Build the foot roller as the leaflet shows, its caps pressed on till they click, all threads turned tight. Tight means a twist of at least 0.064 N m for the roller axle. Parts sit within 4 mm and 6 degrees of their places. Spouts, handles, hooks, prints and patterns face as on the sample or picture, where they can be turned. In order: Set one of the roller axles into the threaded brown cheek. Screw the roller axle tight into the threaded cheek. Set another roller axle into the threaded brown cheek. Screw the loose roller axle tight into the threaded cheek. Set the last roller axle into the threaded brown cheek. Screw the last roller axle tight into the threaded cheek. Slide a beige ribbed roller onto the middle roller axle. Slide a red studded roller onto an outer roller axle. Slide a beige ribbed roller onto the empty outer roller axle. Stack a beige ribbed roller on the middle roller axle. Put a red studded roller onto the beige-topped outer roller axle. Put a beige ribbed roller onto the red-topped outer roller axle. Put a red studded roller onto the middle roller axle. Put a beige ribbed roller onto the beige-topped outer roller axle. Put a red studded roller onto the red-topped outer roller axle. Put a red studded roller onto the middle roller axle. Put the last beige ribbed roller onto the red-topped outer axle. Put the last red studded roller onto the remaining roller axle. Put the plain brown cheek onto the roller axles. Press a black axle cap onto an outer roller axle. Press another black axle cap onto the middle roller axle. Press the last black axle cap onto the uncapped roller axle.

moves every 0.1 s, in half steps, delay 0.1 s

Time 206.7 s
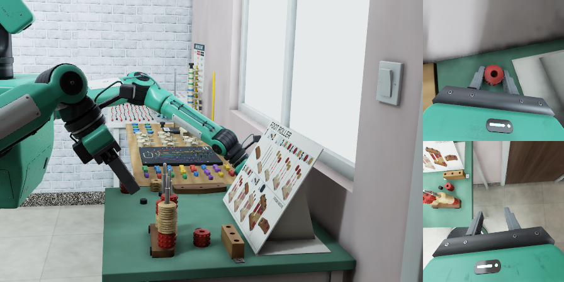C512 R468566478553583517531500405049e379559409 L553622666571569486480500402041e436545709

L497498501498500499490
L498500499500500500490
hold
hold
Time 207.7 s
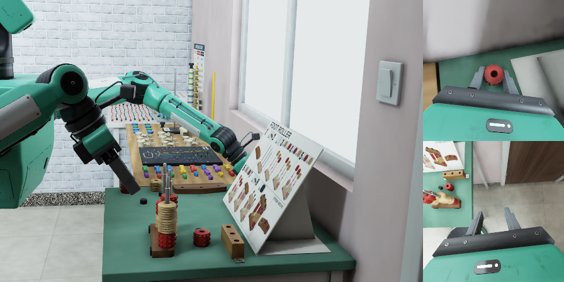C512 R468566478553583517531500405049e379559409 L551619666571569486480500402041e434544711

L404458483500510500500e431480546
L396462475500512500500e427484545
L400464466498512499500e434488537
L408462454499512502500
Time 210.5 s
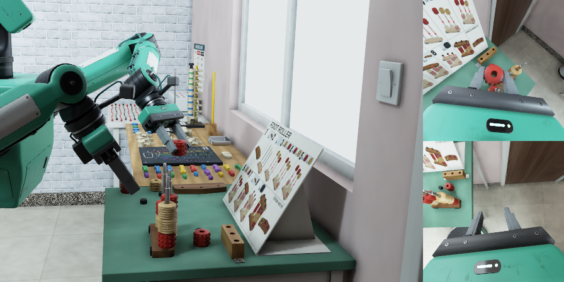C512 R468566478553583518531500405049e379559409 L484568572554569453434500425041e443511689

hold
hold
hold
L499498504
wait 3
L478504502
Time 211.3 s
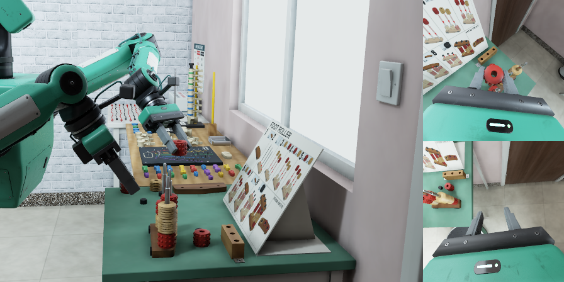C512 R468566478553583518531500405049e379559409 L484569572554569453434500425041e443511689

L460508500
L455514500
L461518500
L476526501
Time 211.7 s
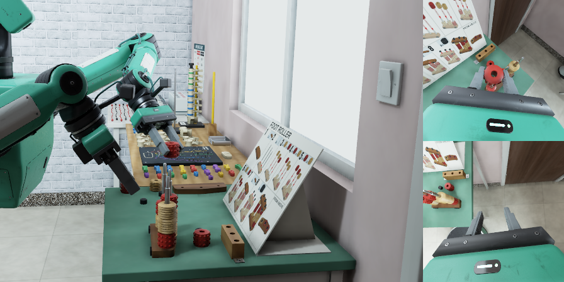C512 R468566478553583518531500405049e379559409 L478570572554569453434500425041e443511689

L489532500
L496546500
L497560501
L497578503
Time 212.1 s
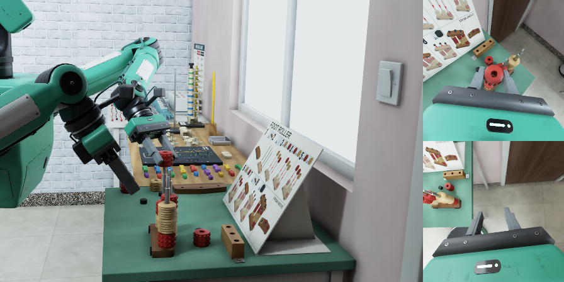C512 R468566478553583518531500405049e379559409 L475578572554569453434500425041e446516688

L497588503
L497578503
L497560503
L497536503
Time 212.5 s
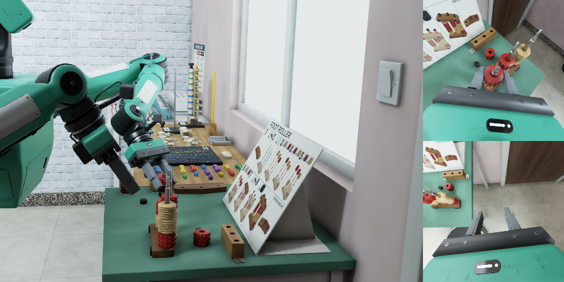C512 R468566478553583518531500405049e379559409 L475593572554569453434500425041e452529687

L497516503
hold
L497500501500500500510
L497498501500500500508
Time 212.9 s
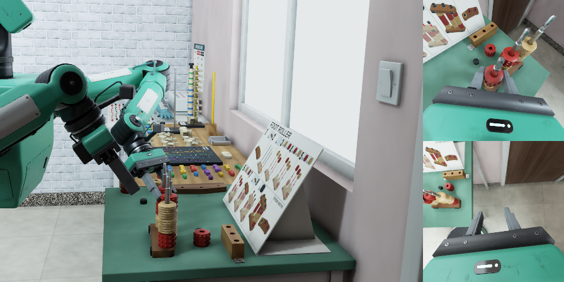C512 R468566478553583518531500405049e379559409 L475600572554569453434500425041e453533686

hold
hold
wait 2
L486484514
L475470527503498503500
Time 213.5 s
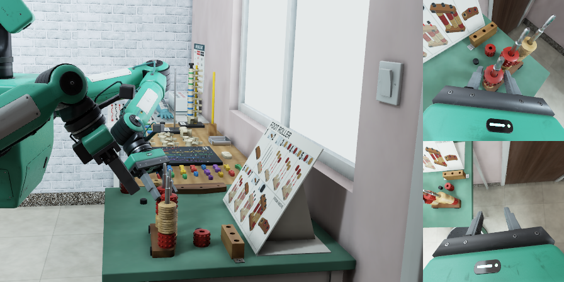C512 R468566478553583518531500405049e379559409 L475600572554569453434500425049e453533686

L466464543510488512500
L465472553517474524500
L466488560526458540500
L468500567531446554519
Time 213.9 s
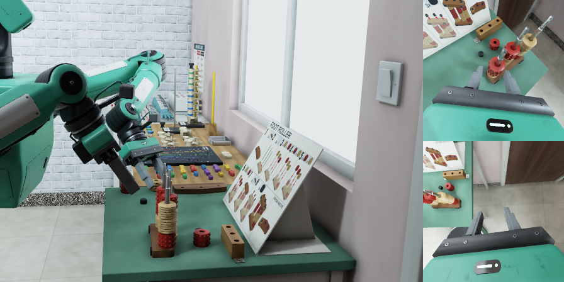C512 R468566478553583518531500405049e379559409 L469594579552576462441499419049e449524689

L467504571528438560500
L463504574520432559500e489476500
L462502577509424544500e480492524
L463500585503416527500e466494543
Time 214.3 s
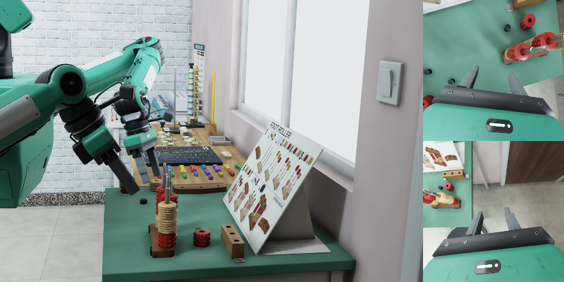C512 R468566478553583518531500405049e379559409 L463594593526597494480499402068e447514686

L465498587499410513500e456494554
L466498590500406504500e448494557
L466500590500404500500e444498558
L466500590502404501500e440502561
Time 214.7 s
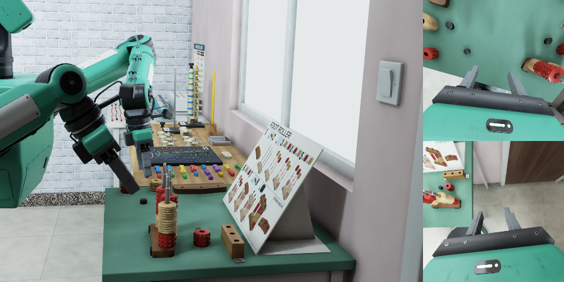C512 R468566478553583518531500405049e379559409 L456594611513599505542500409068e438513696

L466498590502404501500e436508561
L466500590503404499500e431514562
L466504590505406498500e431516557
L465510587509410499500e440518546
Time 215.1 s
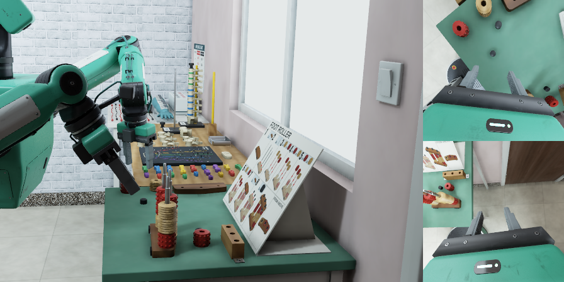C512 R468566478553583518531500405049e379559409 L449594629506599513591500458068e424515709

L466530583523414500500
L466548583539418504500e517528500
L468560578550426510500e549534484
L469562570550434515500
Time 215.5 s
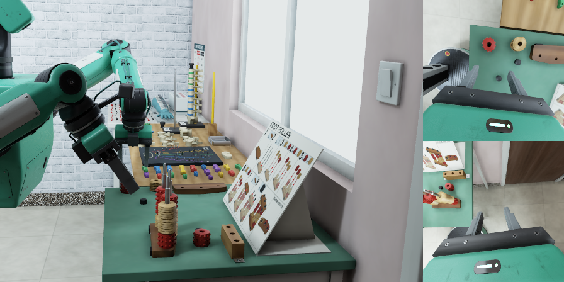C512 R468565478553583518531500405049e379559409 L442600647494596528598501519068e417519716

L474548550539452515500
L482528531524470511500
L490510515510486506500
hold
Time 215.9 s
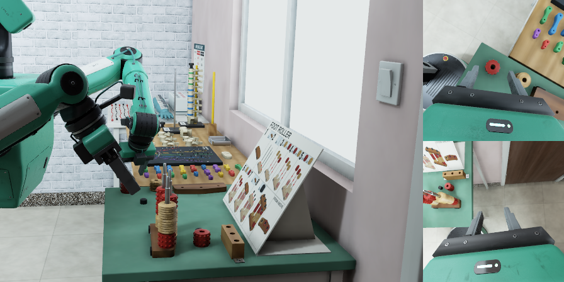C512 R468566478553583518531500405049e379559409 L437610658471584546584500554068e426524712

L499500502
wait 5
L498500499
hold
hold
hold
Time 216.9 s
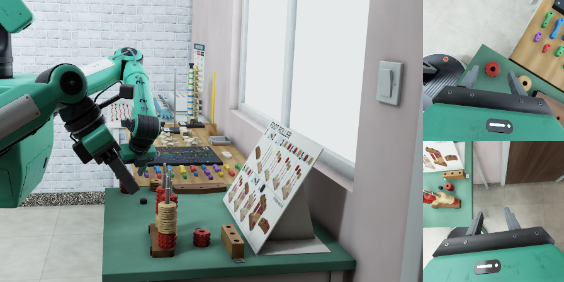C512 R468566478553583518531500405049e379559409 L437611658469583547583500555068e427525712

L493516506
L489536511e500532511
L486548514498498499500e496552516
L488548515e494548517
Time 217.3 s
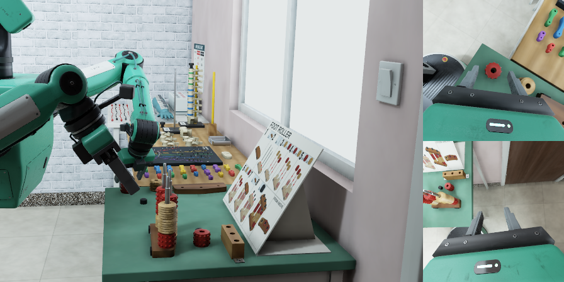C512 R468566478553583518531500405049e379559409 L435616660469583547583500555068e427527713

L491538514
L493524508501500498500
hold
hold
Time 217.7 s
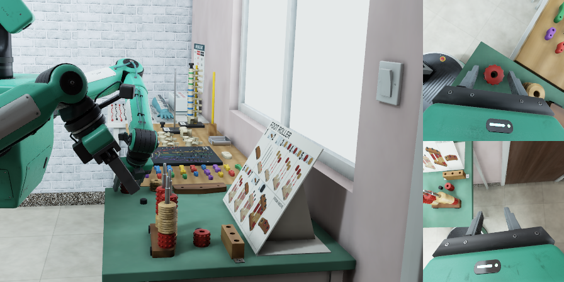C512 R468566478553583517531500405049e379559409 L434623662469583546583500556068e426535715

hold
L500500500500500500460
L499500502500500500460
L497500501500500500460
L497498501500500500460
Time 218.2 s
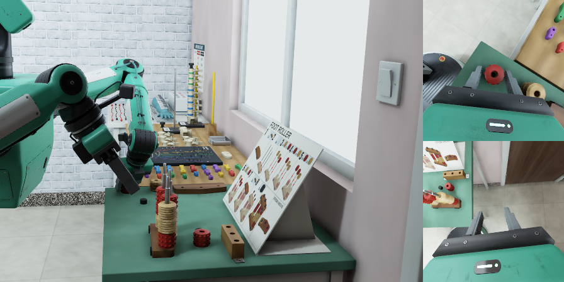C512 R468566478553583518531500405049e379559409 L434623662469583546583500556042e426535715

L498498499500500500490
L500498500500500500490
L500500500500500500490
L497500501
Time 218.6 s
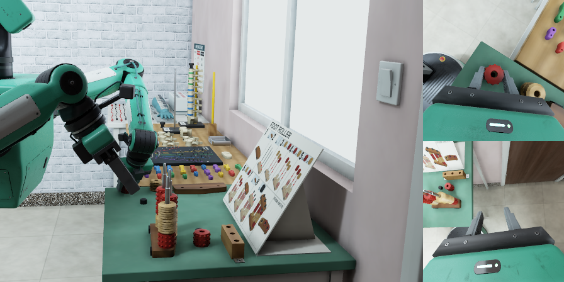C512 R468566478553583517531500405049e379559409 L434623662469583546583500556042e426535715

hold
L497498501
hold
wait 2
L502482494500504500500
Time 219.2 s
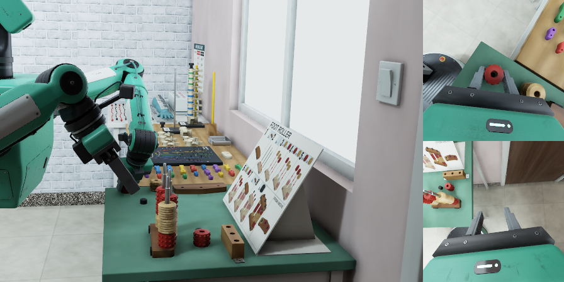C512 R468566478553583517531500405049e379559409 L434623662469583546583500556042e426535715

L508462484500512500500
L519444462500528500500
L527438442500546500500
L533436425500558500500e568444423
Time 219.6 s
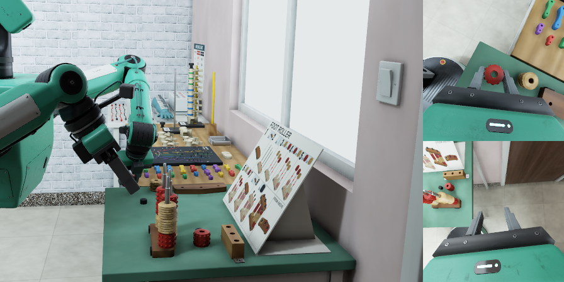C512 R468566478553583517531500405049e379559409 L437615656476583550590500544042e429531712

L538436418500564500500e566444416
L539438414500566500500e557444413
L540438412500568500500
L540438412500568500500
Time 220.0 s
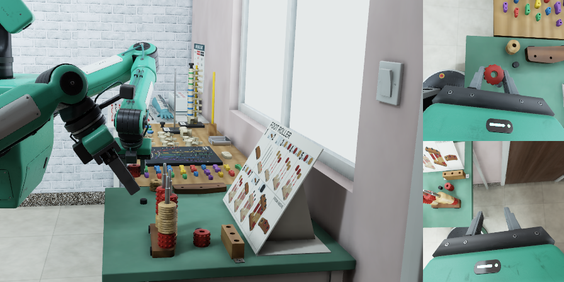C512 R468566478553583517531500405049e379559409 L445602639501583556600500498042e442519695

L539438410498568499500
L539442408498568499500
L540444406500570500500e514460441
L539450404500572500500e511466449
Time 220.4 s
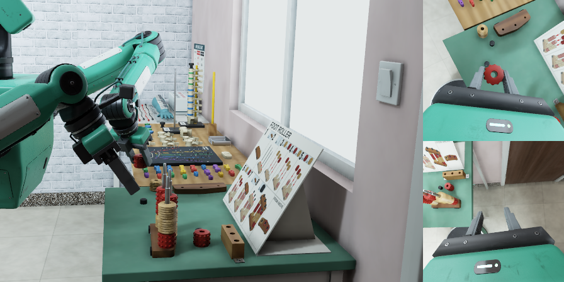C512 R468566478553583517531500405049e380559409 L453589619528583549587500451042e448510680

L539454399498574499500e508476456
L539458397498574499500e507486464
L539460397498574499500e506492472
L537460397498574499500e507498481
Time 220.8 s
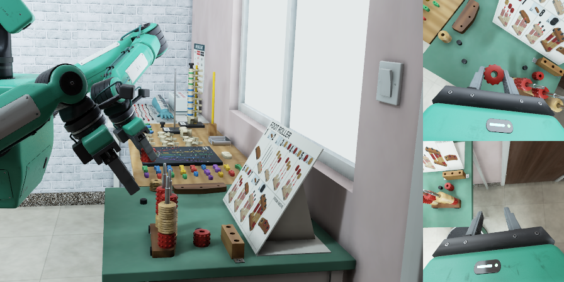C512 R468566478553583518531500405049e379559409 L462580598548583528550500413042e450504670

L536460396498574499500e508502484
L532462399500572500500
L529466408500566500500
L521474433498548499500
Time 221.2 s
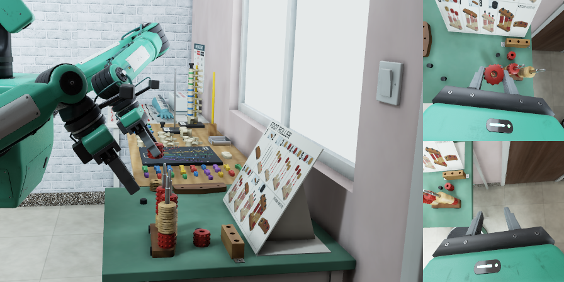C512 R468566478553583518531500405049e379558409 L468573579556583504506501400042e452503665

L514484458498530499500
L506492483498514499500
hold
hold
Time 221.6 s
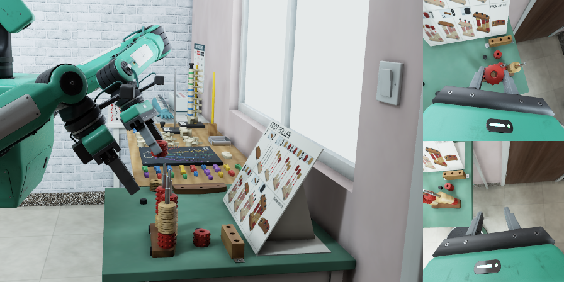C512 R468566478553583518531500405049e379559409 L472569568555583490481501402042e453505664

hold
L497498501
hold
hold
hold
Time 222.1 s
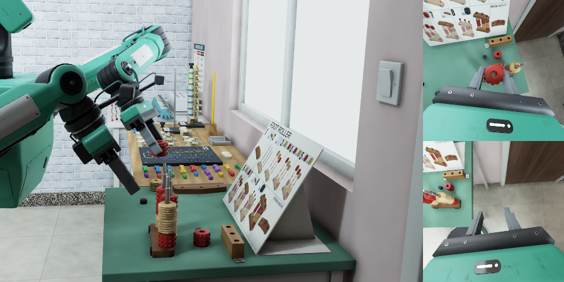C512 R468566478553583518531500405049e379559409 L472569568555583490481500402042e453505664

hold
hold
L499498504
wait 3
L509504486
